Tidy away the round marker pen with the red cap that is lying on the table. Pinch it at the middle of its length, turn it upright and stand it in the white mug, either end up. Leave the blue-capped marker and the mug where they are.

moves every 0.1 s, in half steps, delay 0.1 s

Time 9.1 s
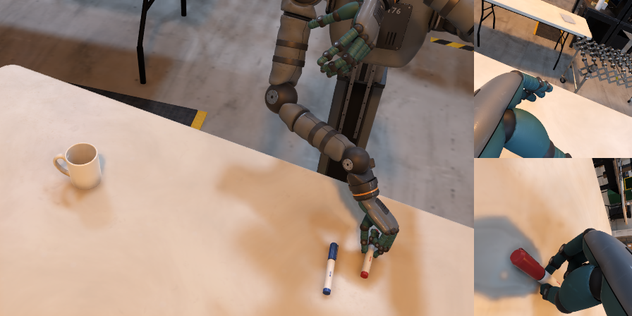C546 R588774442477589460587500451002t513535624i522559626m506544570r490540561l479540555e535728522 L543655475417556496492496600096t515512623i521394624m504394625r487393622l472396602e634652473

R473454510499504497500t506521492m500500497r500500497l500500498
R453442514497508495500
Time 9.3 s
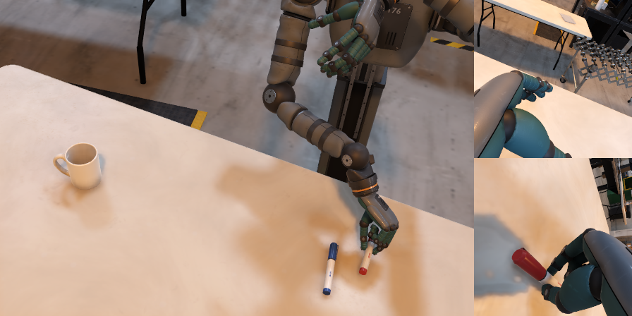C546 R585769443477589459587499450002t514534624i516560625m506544568r490540560l479540554e532728523 L543655475417556496492496600096t515512623i521394624m504394625r487393622l472396602e634652473

R432440520497514489500i504479492m500500497r500501497l500500498
R420446524497522484500
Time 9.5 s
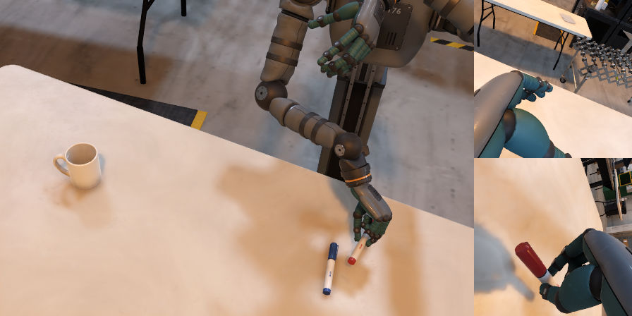C546 R578763445479589459584495446003t517534624i516560625m506544567r490540558l479540553e525728526 L543655475417556496492496600096t515512623i521394624m504394625r487393622l472396602e634652473

R420456524496526480500
R425464522497528478500t502521492i502478491m500501498r500501499l500501499
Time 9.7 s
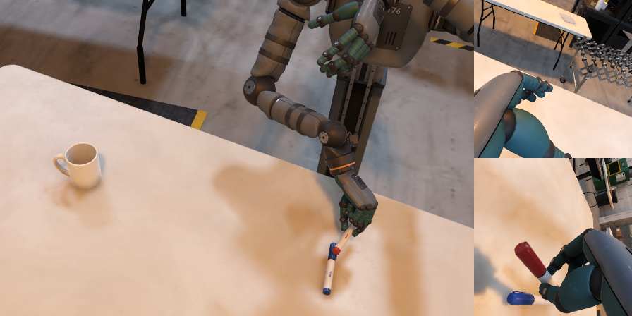C546 R569758447482590460578488438002t517535624i518560626m506544565r490541557l479540552e519728532 L543655475417556496492496600096t515512623i521394624m504394625r487393622l472396602e634652473

R430470521496528480500
R432472520494530479500
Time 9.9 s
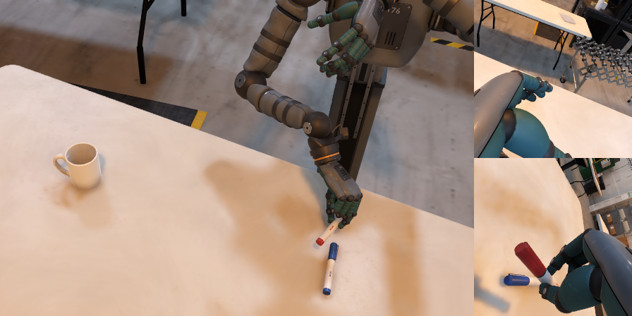C546 R561754449485591461569481430003t517534624i516560626m506545564r490541557l478541552e515729537 L543655475417556496492496600096t515512623i521394624m504394625r487393622l472396602e634652473

R431474519495530477500m500500499r499501499l500501499
R430476521495528477500e481502553
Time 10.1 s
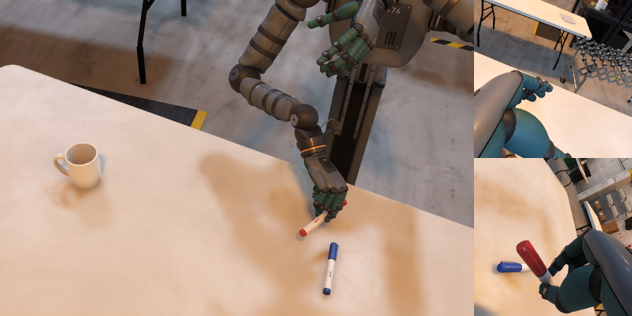C546 R554751451489591460559474423003t517534624i516560625m506545563r490542557l478541551e511729544 L543655475417556496492496600096t515512623i521394624m504394625r487393622l472396602e634652473

R430478521494530479500e484502554
R432480522496530480500e484498549
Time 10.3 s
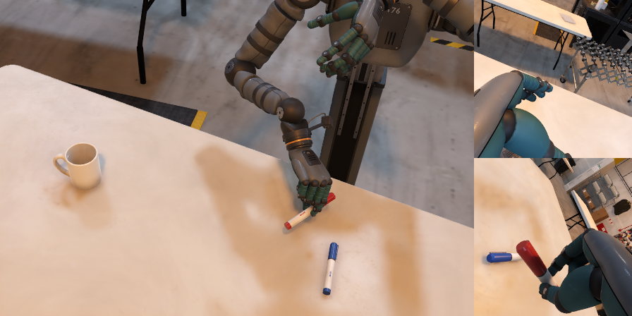C546 R546749454492591459547468418003t517534624i516560625m506545563r490542556l478542551e509729550 L543655475417556496492496600096t515512623i521394624m504394625r487393622l472396602e634652473

R430480521496528480500
R430482521496528480500
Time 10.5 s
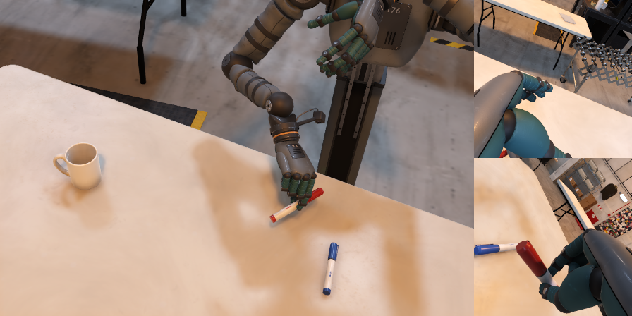C546 R538747456495591459535463414003t517534624i516560625m506545563r490542556l478542551e507728556 L543655475417556496492496600096t515512623i521394624m504394625r487393622l472396602e634652473

R430482521495530477500
R430482521495530477500
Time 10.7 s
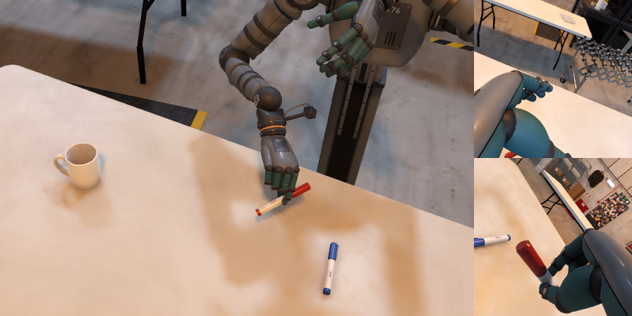C546 R530745458498590457522459412003t517534624i516560626m506545563r490542556l478542551e506727561 L543655475417556496492496600096t515512623i521394624m504394625r487393622l472396602e634652473

R429484523496530480500
R431484524496530480500
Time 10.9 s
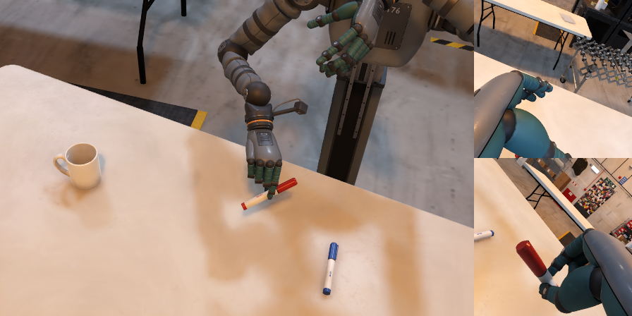C546 R522743460501590456508456410003t517534624i516560626m506545563r490542556l478542551e505727566 L543655475417556496492496600096t515512623i521394624m504394625r487393622l472396602e634652473

R432484522494528479500
R430486521494528479500
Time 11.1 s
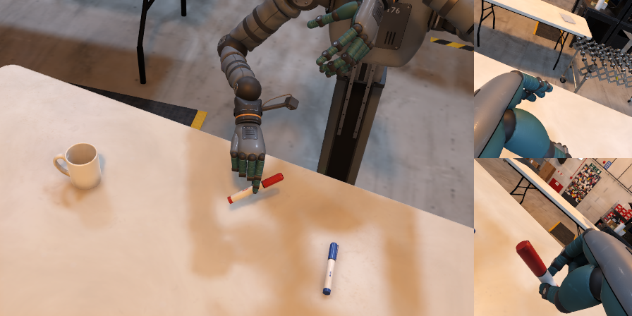C546 R515741462504589454495454411003t517534624i516560626m506545563r490542556l478542551e505726570 L543655475417556496492496600096t515512623i521394624m504394625r487393622l472396602e634652472

R427488522497530478500
R429486523497530478500
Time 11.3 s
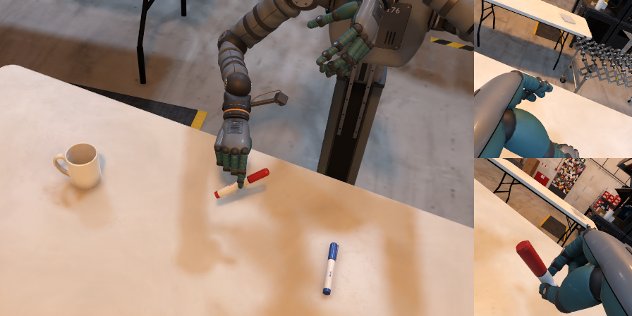C546 R506740465506588452481454413003t517534624i516560626m506545563r490542556l478542551e505725573 L543655475417556496492496600096t515512623i521394624m504394625r487393622l472396602e634652473

R431486524494530479500
R429488523494530479500
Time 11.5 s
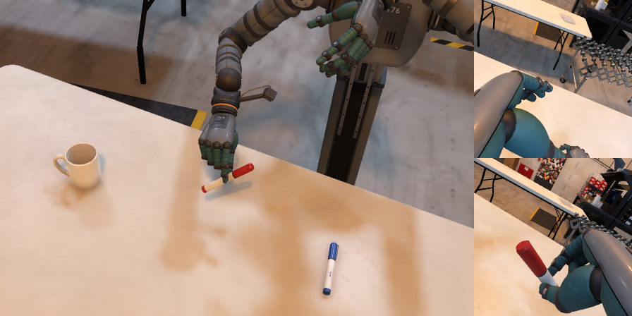C546 R498738467508586450467454417003t517534624i516560626m506545563r490542556l478542551e506725576 L543655475417556496492496600096t515512623i521394624m504394625r487393622l472396602e634652473

R429488523496528480500
R430488521496528480500
